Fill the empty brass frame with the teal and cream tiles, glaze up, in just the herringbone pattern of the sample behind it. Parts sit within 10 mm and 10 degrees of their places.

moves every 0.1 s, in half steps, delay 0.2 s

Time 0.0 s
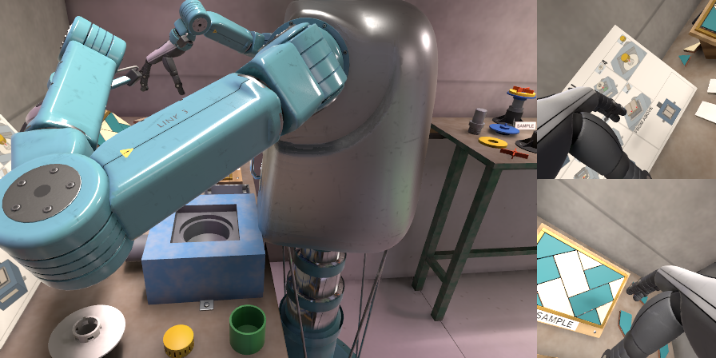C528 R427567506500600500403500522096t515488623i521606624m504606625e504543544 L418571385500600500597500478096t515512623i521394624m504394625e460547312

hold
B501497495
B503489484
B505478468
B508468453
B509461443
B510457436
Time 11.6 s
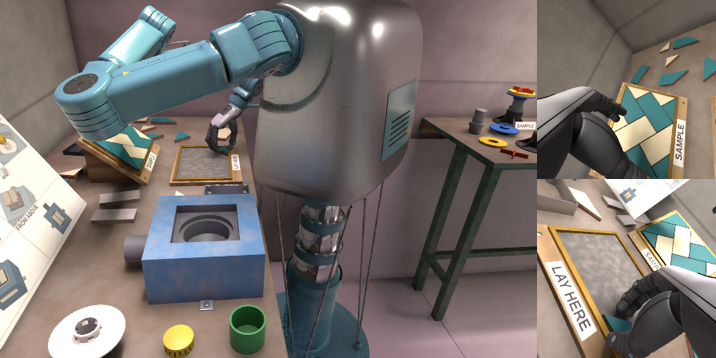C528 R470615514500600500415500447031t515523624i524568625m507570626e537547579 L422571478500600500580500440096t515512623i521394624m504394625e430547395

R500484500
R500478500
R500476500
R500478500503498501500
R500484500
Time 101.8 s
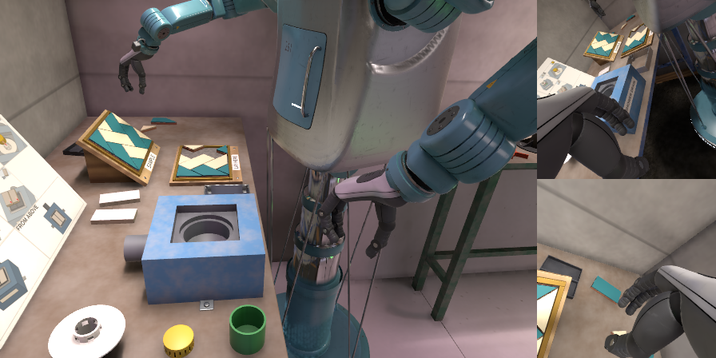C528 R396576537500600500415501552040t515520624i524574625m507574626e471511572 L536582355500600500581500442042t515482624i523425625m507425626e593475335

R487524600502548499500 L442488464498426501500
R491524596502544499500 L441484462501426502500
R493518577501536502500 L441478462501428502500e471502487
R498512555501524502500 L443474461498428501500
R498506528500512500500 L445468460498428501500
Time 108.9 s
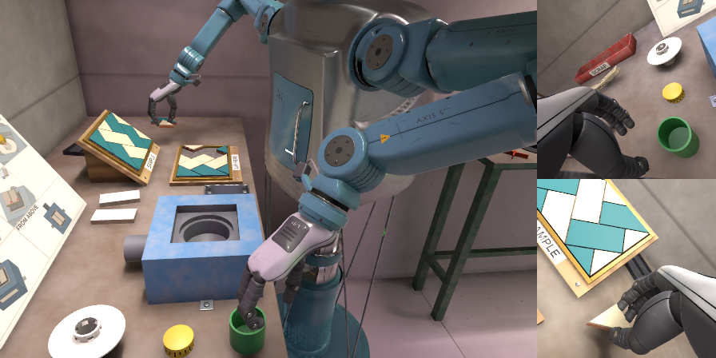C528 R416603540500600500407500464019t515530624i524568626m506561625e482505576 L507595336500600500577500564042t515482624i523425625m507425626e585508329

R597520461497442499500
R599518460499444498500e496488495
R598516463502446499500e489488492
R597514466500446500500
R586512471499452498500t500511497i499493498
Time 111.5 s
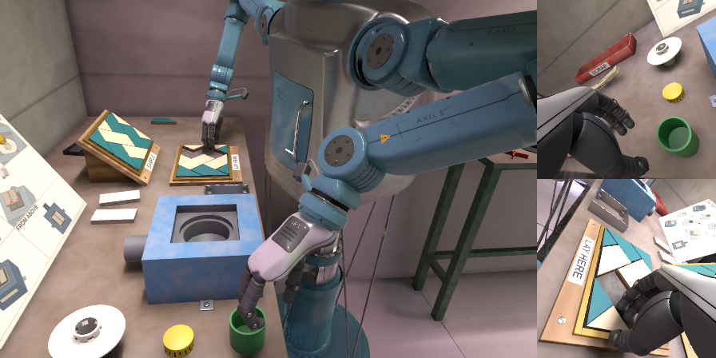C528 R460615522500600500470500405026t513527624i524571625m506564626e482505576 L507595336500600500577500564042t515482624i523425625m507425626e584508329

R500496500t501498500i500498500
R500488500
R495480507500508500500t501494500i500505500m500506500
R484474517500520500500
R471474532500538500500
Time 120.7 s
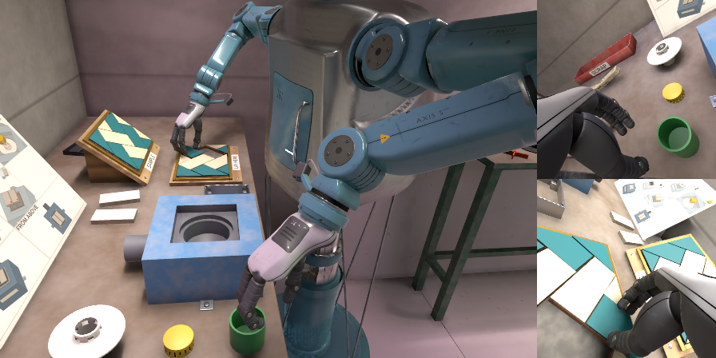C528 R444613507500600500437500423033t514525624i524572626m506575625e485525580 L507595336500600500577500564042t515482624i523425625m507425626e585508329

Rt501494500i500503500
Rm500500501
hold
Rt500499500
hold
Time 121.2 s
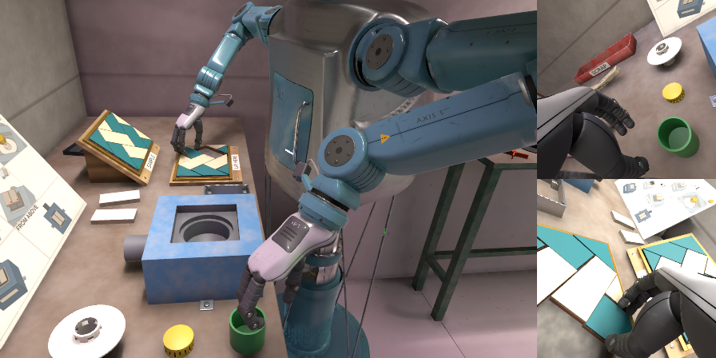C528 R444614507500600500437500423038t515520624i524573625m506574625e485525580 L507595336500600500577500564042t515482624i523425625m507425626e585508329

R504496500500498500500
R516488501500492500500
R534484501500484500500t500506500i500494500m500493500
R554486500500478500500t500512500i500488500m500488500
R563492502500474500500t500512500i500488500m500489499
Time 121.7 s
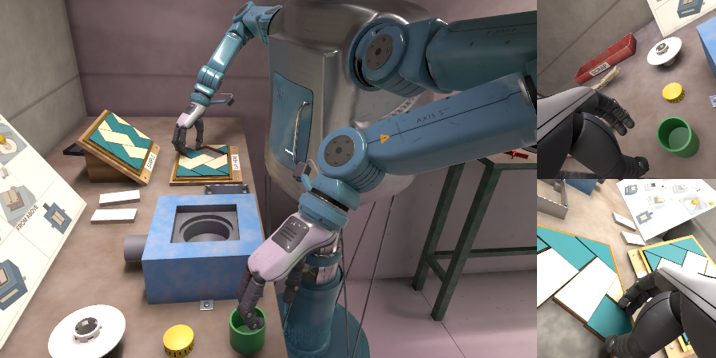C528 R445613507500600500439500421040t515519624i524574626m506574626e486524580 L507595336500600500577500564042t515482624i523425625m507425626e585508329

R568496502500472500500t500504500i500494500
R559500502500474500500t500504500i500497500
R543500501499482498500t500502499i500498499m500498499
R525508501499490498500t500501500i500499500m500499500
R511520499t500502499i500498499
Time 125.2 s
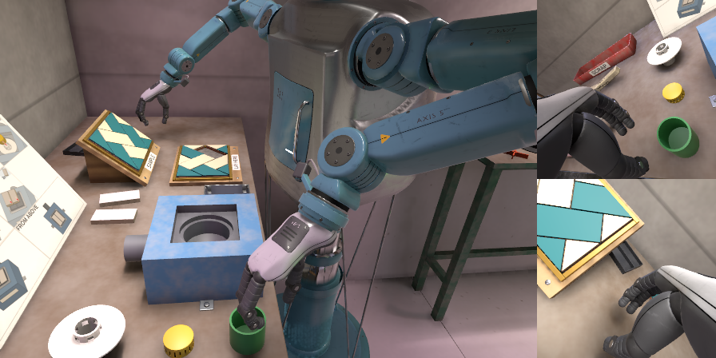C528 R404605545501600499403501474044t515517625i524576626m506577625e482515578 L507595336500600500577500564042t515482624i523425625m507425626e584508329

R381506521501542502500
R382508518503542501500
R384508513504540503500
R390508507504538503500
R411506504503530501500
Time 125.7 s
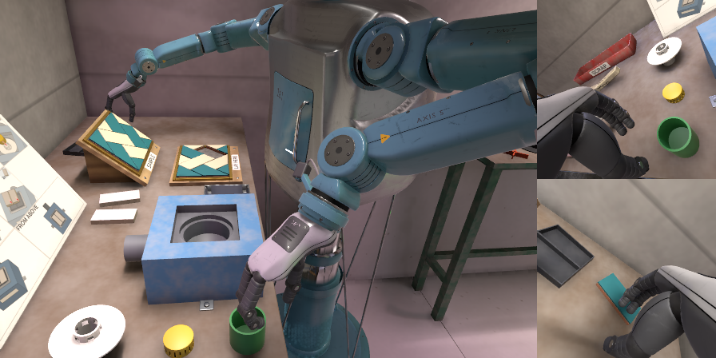C528 R373607552501600499401501513044t515517625i524576626m506577625e467537570 L507595336500600500577500564042t515482624i523425625m507425626e584508329

R438504501503522501500
R467500501
hold
hold
hold
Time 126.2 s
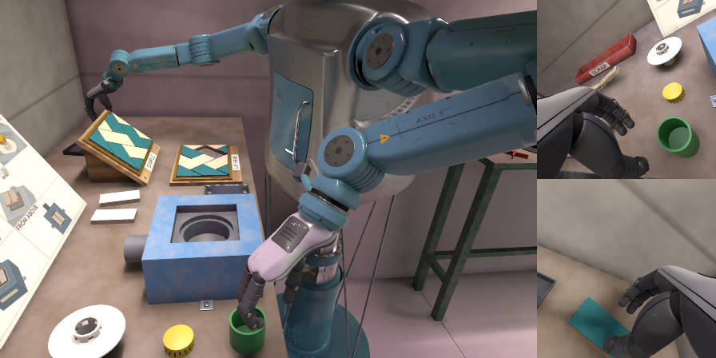C528 R356608553501600499406501533044t515517625i524576626m506577625e451547551 L507595336500600500577500564042t515482624i523425625m507425626e584508329

hold
R499516498
R499532498
R501538497502500499500
R500536500
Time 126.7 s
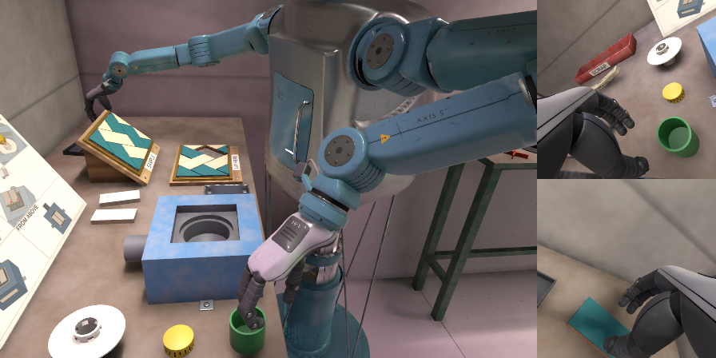C528 R356610553500600500405500532044t515517625i524576626m506577625e451547550 L507595336500600500577500564042t515482624i523425625m507425626e584508329

R500526500
R500516500
R500506500
hold
Rt500504500m500497500
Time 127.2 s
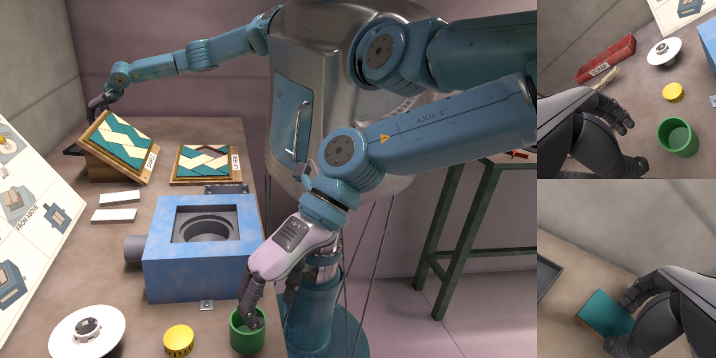C528 R356617553501600500405500532044t515517625i524576626m506577625e450550546 L507595336500600500577500564042t515482624i523425625m507425626e584508329

Rt500506500i500499500m500495500
Rt500501500
Rt500506499i500497499m500498499
Rt501509498i500495499m500497499
Rt501510498i500495499m500497499
Rt501508499i500496500m500496499
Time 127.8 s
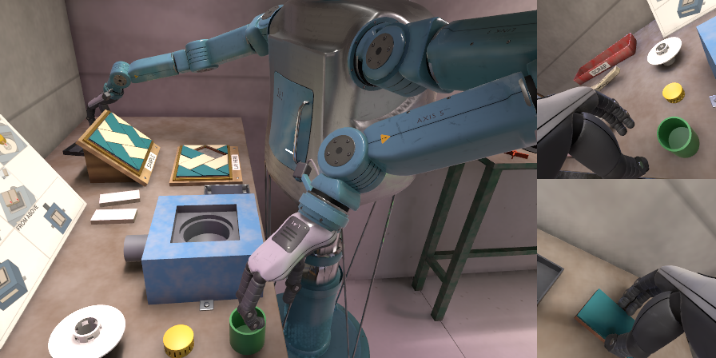C528 R356617553500600501405500532038t515521624i524574625m506574625e450550546 L507595336500600500577500564042t515482624i523425625m507425626e584508329

Rt501508499i500497500
Rt501509498i500496500m500495499
Rt501511498
R500502500i499496499m500494498
R500500500500500500500t501513497i499495499
R500490500
R500478500
R509468500500494500500
R530464497500484500500
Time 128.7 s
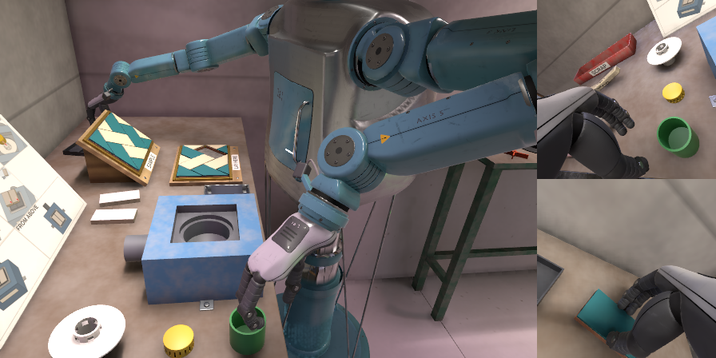C528 R356617553500600500405500533034t515524624i524572625m507574625e450550547 L507595336500600500577500564042t515482624i523425625m507425626e584508329

R557460494500472500500
R589458490498460501500
R609462482498454501500
R621472474497454499500
R623484469498454496500
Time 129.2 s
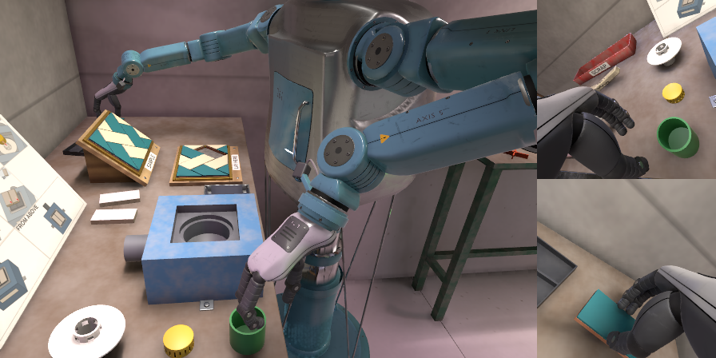C528 R367607552499600501401499514034t515524624i524572625m507574625e461542564 L507595336500600500577500564042t515482624i523425625m507425626e584508329

R620490468499452498500
R621496470499450498500
R623502473499452498500e551424517
R620508468499454498500e543442510
R615514457497454499500
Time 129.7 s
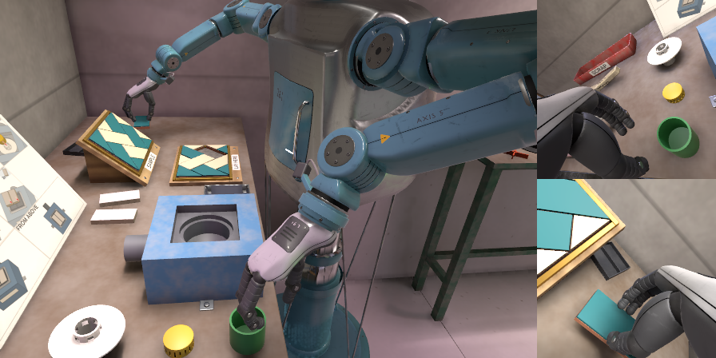C528 R399603544499600501404499471034t515524624i524572625m507574625e479519578 L507595336500600500577500564042t515482624i523425625m507425626e585508329

R613518449499458498500
R614516446499462498500e521472501
R616512445499466498500e533486508
R618506446499472498500e549502514
R612506438500478500500e553524516
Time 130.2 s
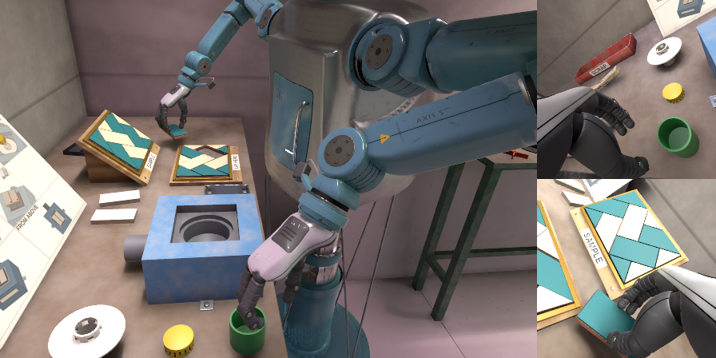C528 R426606534500600500420500439034t515524624i523572625m507574625e488507579 L507595336500600500577500564042t515482624i523425625m507425626e585508329

R601510428500480500500e545540518
R578510428499482498500e520548510
R551510440499488498500
R525508461499494498500
R509504482
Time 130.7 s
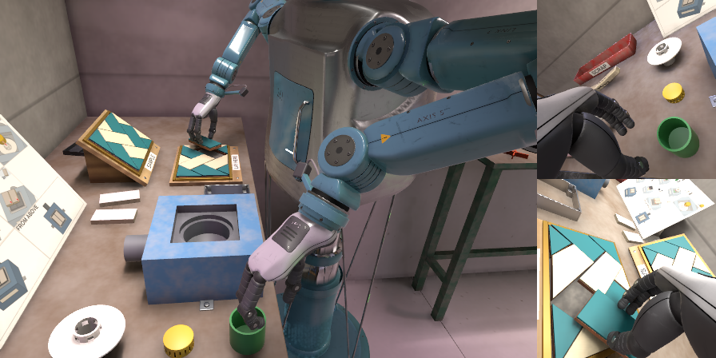C528 R456608516500600500437500422034t514524624i523572625m507574625e499514583 L507595336500600500577500564042t515482624i523425625m507425626e585508329

R503502496499498498500
hold
hold
hold
hold
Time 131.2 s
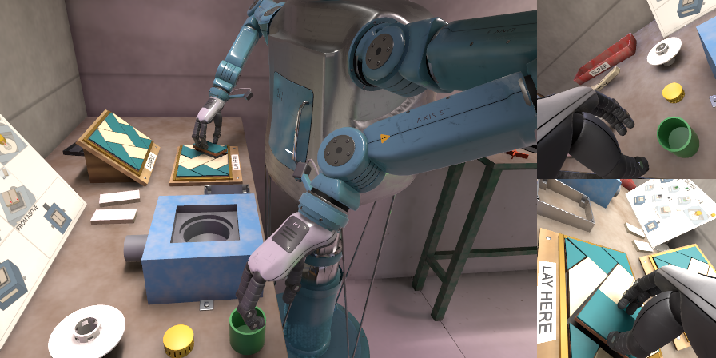C528 R459609511500600500440500420034t514524624i523572625m507574625e497518583 L507595336500600500577500564042t515482624i523425625m507425626e585508329

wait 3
R500500500 L500496500
Re496500500 L500488500e503492501
Re491496500 L500478500e504486500
R500500500e487494500 L500474500e506482499
Re487492500 L502474499e504482500
Re488492499 L500478500e504484500
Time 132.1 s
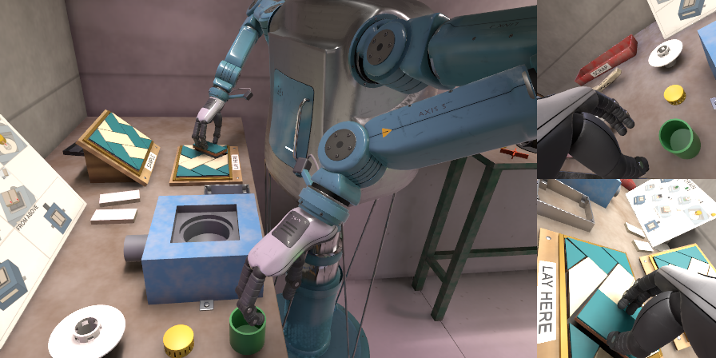C528 R459609511501600500440500420034t514524624i523572625m507574625e497517583 L507593336500600500577500564042t515482624i523425625m507425626e585506329

R500498500 L500484500e503490501
Le498496501
hold
hold
hold
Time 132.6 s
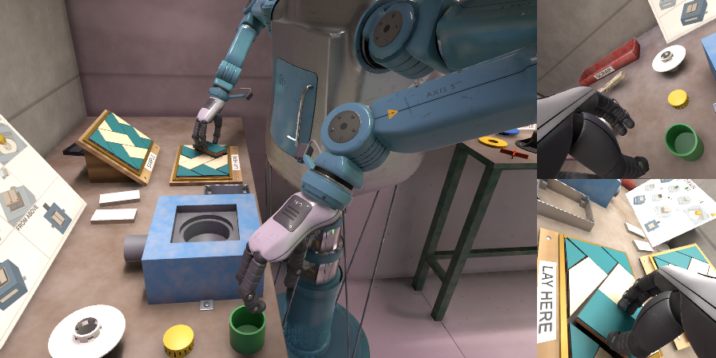C528 R459609511501600500440500420034t514524624i523572625m507574625e494516583 L507588336500600500577500564042t515482624i523425625m507425626e586503329

R503500501501504502500
R504502500501508502500
R504508498
R501514497
R500516500500502500500
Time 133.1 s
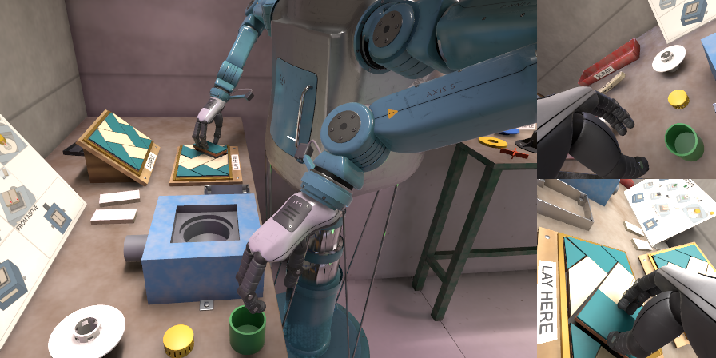C528 R459610511500600500438500421034t514524624i523572625m507574625e496517583 L507588336500600500577500564042t515482624i523425625m507425626e586503329

R502514499m499493498
R502510499t501508498i500497499m499495499
R500504500t501500500i500501500m500499500
Rt501494500i500504500m500501500
Rt501493500m500502500
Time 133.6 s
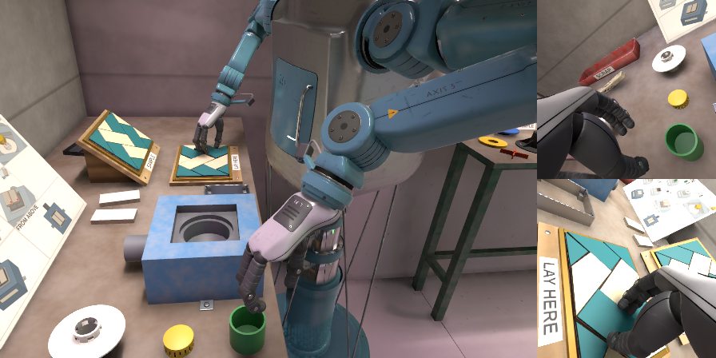C528 R460613511500600500436500423034t514524624i523572625m506574625e498523583 L507588336500600500577500564042t515482624i523425625m507425626e586503329

hold
Rt500497500
hold
R500496500
R500488500
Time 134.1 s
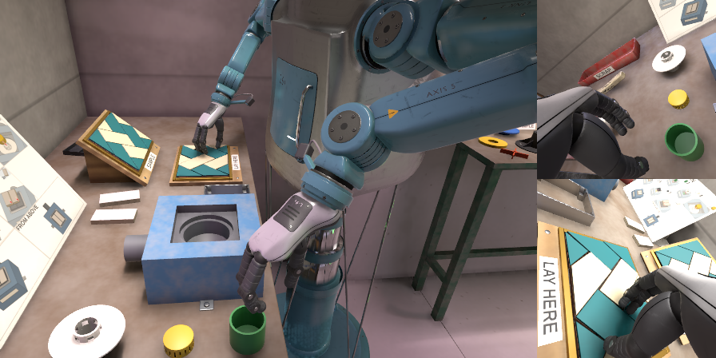C528 R460613511500600500436500423043t515517624i523575625m506576625e498523583 L507588336500600500577500564042t515482624i523425625m507425626e586503329

R499472507t500494500i500506500m500506500
R499454516t500489500i500512500m500511500
R497438530t500489500i500511500m500511500
R493430546
R492434551
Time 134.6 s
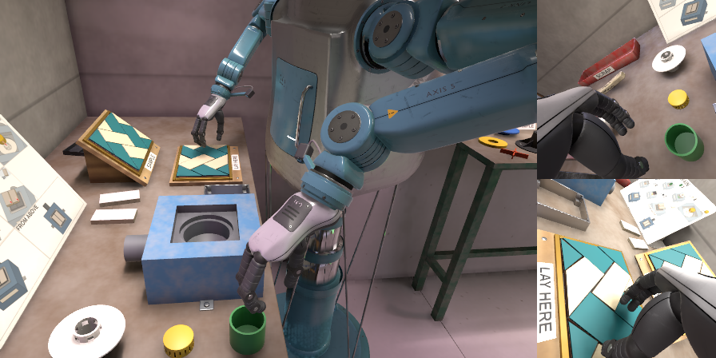C528 R460606513500600500436500423058t515510624i523584625m506584625e502518584 L507588336500600500577500564042t515482624i523425625m507425626e586503329

R491448545
R493458539
R493462537
R493466537
R494470534e449408447
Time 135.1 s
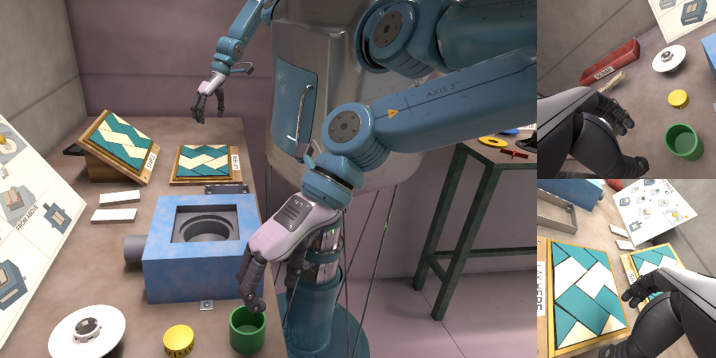C528 R458591525500600500436500423067t515505624i523587625m506588625e507494582 L507588336500600500577500564042t515482624i523425625m507425626e586503329

R495480522
hold
R502500504
hold
hold
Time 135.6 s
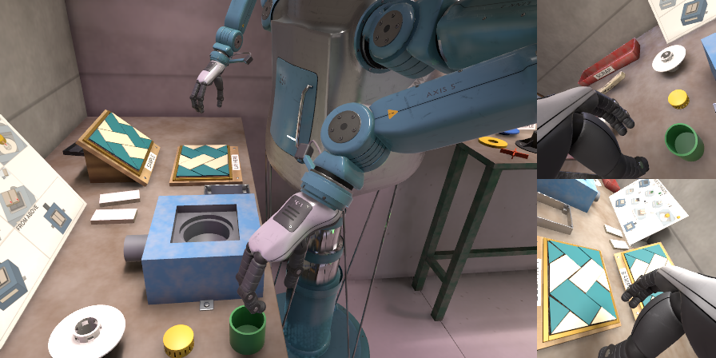C528 R457586530500600500436500423068t515505624i523587625m506588625e498476572 L507588336500600500577500564042t515482624i523425625m507425626e586503329

hold
hold
hold
hold
hold
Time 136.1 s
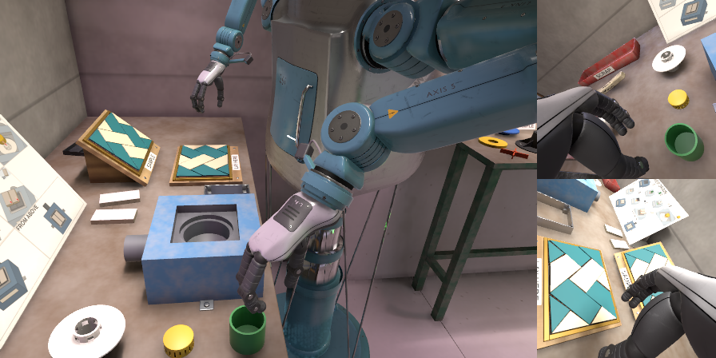C528 R457586531500600500436500423068t515505624i523587625m506588625e498476572 L507588336500600500577500564042t515482624i523425625m507425626e586503329

hold
hold
hold
hold
hold
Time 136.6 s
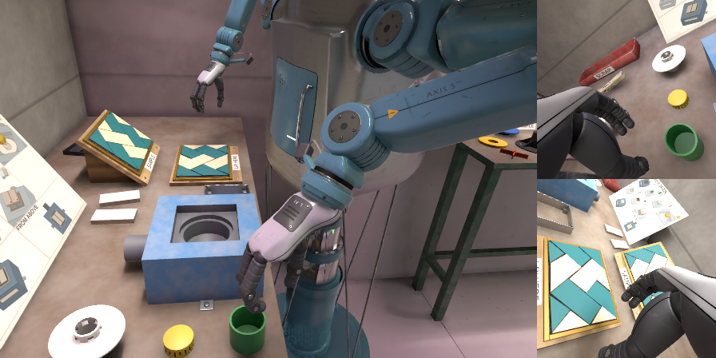C528 R457586531500600500436500423068t515505624i523587625m506588625e498476572 L507588336500600500577500564042t515482624i523425625m507425626e586503329

done
